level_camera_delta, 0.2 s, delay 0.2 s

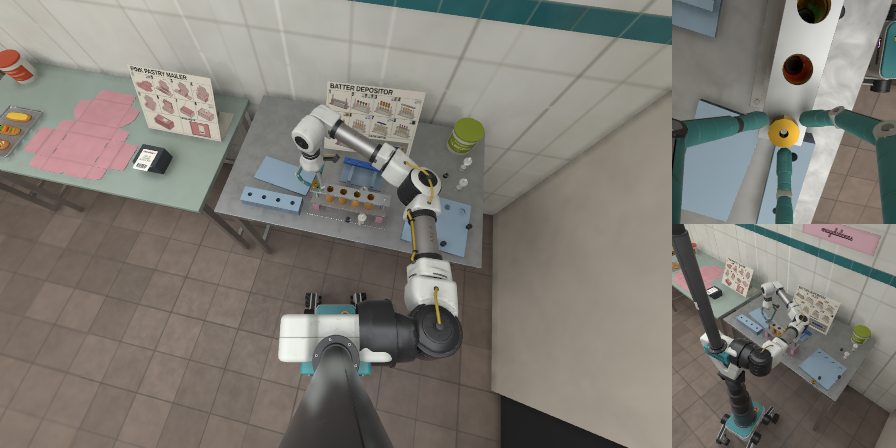R -82 912 522, 0 100 0, -50 0 -87, 35, tips 0 -24 198, 21 12 199, -21 12 199. Base. Head 0 69. Camera 1095, 0 93 36, 100 0 0

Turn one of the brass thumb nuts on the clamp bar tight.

R500500501500379500504t500498501i501501501m499501501 B500500500
